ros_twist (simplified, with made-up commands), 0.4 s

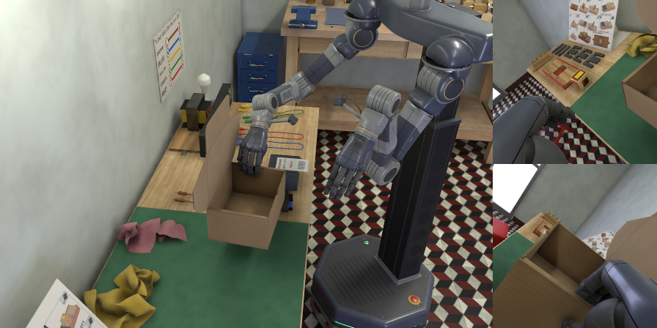R 577 42 187, 24 32 -92, 53 75 40, 6, tips 15 34 124, 21 55 126, 4 55 125, -13 57 122, -28 63 109. L 448 303 305, 13 -17 -98, -78 -63 0, 96, tips 15 12 123, 21 -106 124, 4 -106 125, -13 -107 122, -28 -104 102. Base. Camera 1038 1193 1089, -29 -77 -57, -93 36 -1

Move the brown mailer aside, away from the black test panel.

right_twist: {linear: {x: 0.029, y: 0.138, z: -0.074}, angular: {x: -0.01, y: 0.00, z: 0.05}}
right_gripper: {position: 0.000}
right_thumb: {thumb_x: 0.000, thumb_y: 0.000, thumb_z: 0.000}
right_index: {index_x: 0.000, index_y: 0.000, index_z: 0.000}
right_middle: {middle_x: 0.000, middle_y: 0.000, middle_z: 0.000}
right_ring: {ring_x: 0.000, ring_y: 0.000, ring_z: 0.000}
right_little: {little_x: 0.000, little_y: 0.000, little_z: 0.000}
left_twist: {linear: {x: 0.000, y: 0.001, z: 0.000}, angular: {x: 0.00, y: 0.00, z: 0.00}}
left_gripper: {position: 0.096}
left_thumb: {thumb_x: 0.000, thumb_y: 0.000, thumb_z: 0.000}
left_index: {index_x: 0.000, index_y: 0.000, index_z: 0.000}
left_middle: {middle_x: 0.000, middle_y: 0.000, middle_z: 0.000}
left_ring: {ring_x: 0.000, ring_y: 0.000, ring_z: 0.000}
left_little: {little_x: 0.000, little_y: 0.000, little_z: 0.000}
cmd_vel: {linear: {x: 0.000, y: 0.000}, angular: {z: 0.000}}
